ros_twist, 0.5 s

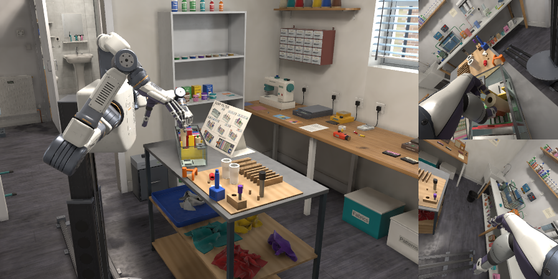R 320 -421 526, 0 0 -100, 100 0 0, 96, tips 15 -12 123, 21 106 124, 4 106 125, -13 107 122, -28 104 102. L 314 595 185, 0 -3 -100, -41 91 -3, 16, tips 16 -25 124, 16 -68 125, 6 -45 63, -10 -43 56, -22 -42 51. Base. Camera 468 -1582 869, 0 95 -33, 100 0 -1

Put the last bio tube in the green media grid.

right_twist: {linear: {x: 0.000, y: 0.000, z: 0.000}, angular: {x: 0.00, y: 0.00, z: 0.00}}
right_gripper: {position: 0.096}
right_thumb: {thumb_x: 0.000, thumb_y: 0.000, thumb_z: 0.000}
right_index: {index_x: 0.000, index_y: 0.000, index_z: 0.000}
right_middle: {middle_x: 0.000, middle_y: 0.000, middle_z: 0.000}
right_ring: {ring_x: 0.000, ring_y: 0.000, ring_z: 0.000}
right_little: {little_x: 0.000, little_y: 0.000, little_z: 0.000}
left_twist: {linear: {x: -0.001, y: 0.000, z: -0.093}, angular: {x: 0.00, y: 0.00, z: 0.00}}
left_gripper: {position: 0.001}
left_thumb: {thumb_x: 0.002, thumb_y: 0.006, thumb_z: 0.003}
left_index: {index_x: -0.001, index_y: -0.004, index_z: 0.002}
left_middle: {middle_x: 0.000, middle_y: 0.000, middle_z: 0.000}
left_ring: {ring_x: 0.000, ring_y: 0.000, ring_z: 0.000}
left_little: {little_x: 0.000, little_y: 0.000, little_z: 0.000}
cmd_vel: {linear: {x: 0.000, y: 0.000}, angular: {z: 0.000}}
